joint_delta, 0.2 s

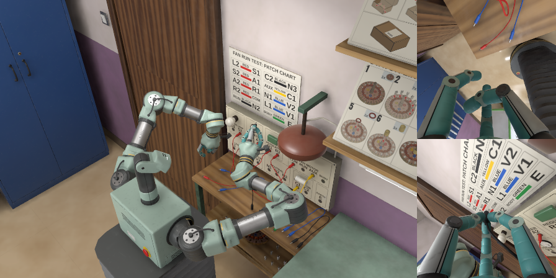R joints 103 33 -103 125 3 -78 -48, 584 -3 451, 83 48 28, 24 14 -96, 6, tips 0 -11 146, 9 5 146, -9 5 146. L joints 126 27 -130 98 -97 96 -58, 500 226 229, -2 26 -96, 9 -96 -26, 29, tips 0 -28 102, 17 -10 147, -17 -9 146. Torso joints 349. Base. Camera -456 -954 1551, 49 60 -63, 73 -68 -7

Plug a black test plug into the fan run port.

R492499497518541445503511t500520488i473483477m525484480 L497502511499507495504501t500500500i500500500m500500500 B500500500
